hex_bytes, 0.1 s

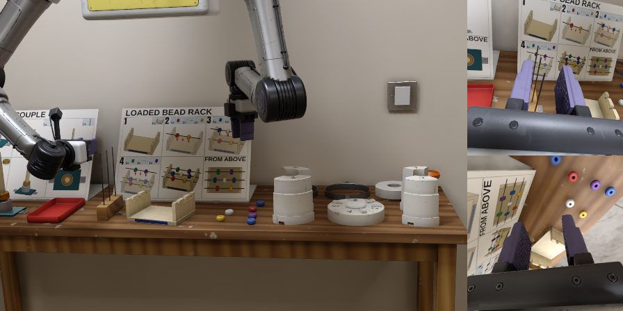R 13 311 1716, 0 100 0, 43 0 -90, 41. L -400 300 1592, 33 0 94, 94 0 -33, 30. Base. Camera 1379, -1 21 98, 100 4 0

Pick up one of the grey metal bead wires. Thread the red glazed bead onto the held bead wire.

7EF87188080080080091479A800800800800800AF7800800800
